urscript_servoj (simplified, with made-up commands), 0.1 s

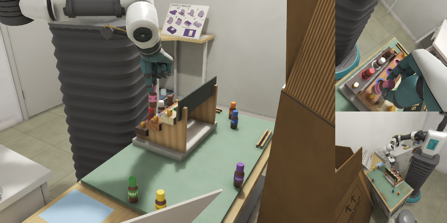R joints -9 71 114 104 -77 -73, 314 -350 215, 0 0 -100, -2 100 0, 6, tips 15 32 124, 16 61 126, 6 45 63, -10 42 56, -22 41 51. Torso joints 450. Base. Camera 586 -1083 513, -27 86 -43, 96 29 0
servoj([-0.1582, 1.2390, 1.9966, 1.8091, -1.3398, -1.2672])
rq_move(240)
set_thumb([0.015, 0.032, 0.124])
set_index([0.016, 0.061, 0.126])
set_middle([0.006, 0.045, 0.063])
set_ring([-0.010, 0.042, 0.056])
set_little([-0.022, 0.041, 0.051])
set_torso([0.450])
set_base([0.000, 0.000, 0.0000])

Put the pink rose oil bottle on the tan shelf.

servoj([-0.0341, 1.0122, 2.1102, 1.6026, -1.4679, -0.9913])
rq_move(255)
set_thumb([0.016, 0.043, 0.121])
set_index([0.017, 0.050, 0.122])
set_ring([-0.010, 0.042, 0.057])
